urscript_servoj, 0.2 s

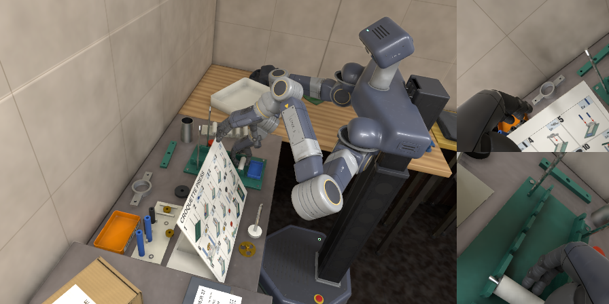R joints 18 77 -101 101 48 -81 90, 434 -4 846, -18 0 -98, 98 0 -18, 24, tips 15 27 125, 24 66 126, 6 66 126, -10 43 56, -22 42 51. L joints 63 101 -53 112 85 -96 50, 437 229 1142, 0 0 -100, -100 0 0, 96, tips 15 12 123, 21 -106 124, 4 -106 125, -13 -107 122, -28 -104 102. Torso joints 552. Base. Camera 343 1035 1744, 12 -77 -63, -97 -23 10
servoj([0.3064, 1.3459, -1.7666, 1.7631, 0.8355, -1.4131, 1.5737]) # right
rq_move(191) # right
set_thumb([0.015, 0.027, 0.125]) # right
set_index([0.024, 0.066, 0.126]) # right
set_middle([0.006, 0.066, 0.126]) # right
set_ring([-0.010, 0.043, 0.056]) # right
set_little([-0.022, 0.042, 0.051]) # right
servoj([1.1078, 1.7570, -0.9288, 1.9604, 1.4881, -1.6788, 0.8642]) # left
rq_move(0) # left
set_thumb([0.015, 0.012, 0.123]) # left
set_index([0.021, -0.106, 0.124]) # left
set_middle([0.004, -0.106, 0.125]) # left
set_ring([-0.013, -0.107, 0.122]) # left
set_little([-0.028, -0.104, 0.102]) # left
set_torso([0.552])
set_base([0.000, 0.000, 0.0000])

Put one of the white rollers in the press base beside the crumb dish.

servoj([0.3278, 1.3952, -1.7114, 1.7859, 0.8962, -1.4444, 1.5328]) # right
rq_move(179) # right
set_thumb([0.015, 0.024, 0.125]) # right
set_index([0.024, 0.069, 0.126]) # right
set_middle([0.006, 0.068, 0.126]) # right
set_ring([-0.010, 0.043, 0.057]) # right
set_little([-0.021, 0.042, 0.051]) # right
servoj([1.1076, 1.7560, -0.9303, 1.9614, 1.4867, -1.6779, 0.8648]) # left
